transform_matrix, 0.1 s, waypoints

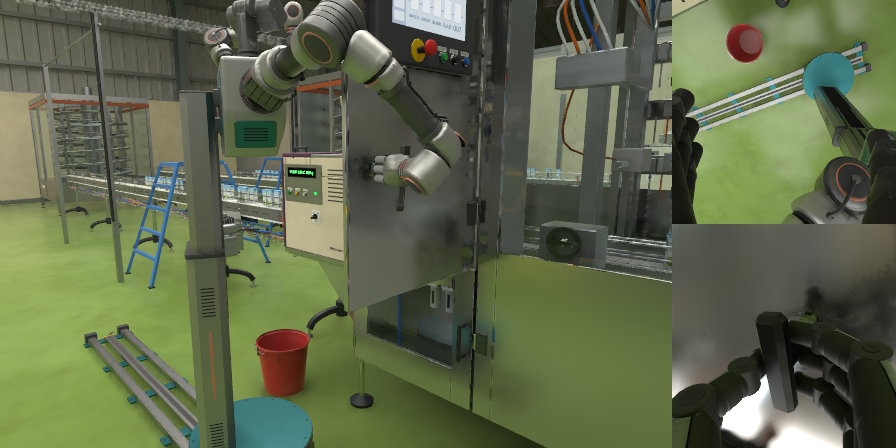R 353 -396 1191, 4 100 0, -100 4 5, 18, tips 0 -17 145, 23 9 144, 0 18 145, -23 10 144. L 276 397 1546, 0 0 -100, 0 -100 0, 126, tips 0 76 145, 23 -74 147, 0 -74 147, -23 -74 147. Base. Camera -95 -1478 1248, 27 95 -17, 96 -28 -2
right matrix: -0.048 -0.998 0.043 0.353 0.006 0.043 0.999 -0.396 -0.999 0.049 0.004 1.191; gripper: 0.018; thumb: 0.000 -0.017 0.145; index: 0.023 0.009 0.144; middle: 0.000 0.018 0.145; ring: -0.023 0.010 0.144
left matrix: 1.000 0.000 0.000 0.276 0.000 -1.000 0.000 0.397 0.000 0.000 -1.000 1.546; gripper: 0.126; thumb: 0.000 0.076 0.145; index: 0.023 -0.074 0.147; middle: 0.000 -0.074 0.147; ring: -0.023 -0.074 0.147
base: 0.000 0.000 0.000

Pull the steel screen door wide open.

right matrix: -0.046 -0.999 -0.006 0.381 0.008 -0.006 1.000 -0.437 -0.999 0.046 0.009 1.191; gripper: 0.004; thumb: 0.000 -0.009 0.141; index: 0.023 0.008 0.144; middle: 0.000 0.008 0.143; ring: -0.023 0.008 0.144
left matrix: 1.000 0.000 0.000 0.276 0.000 -1.000 0.000 0.398 0.000 0.000 -1.000 1.546
base: 0.000 0.000 0.001
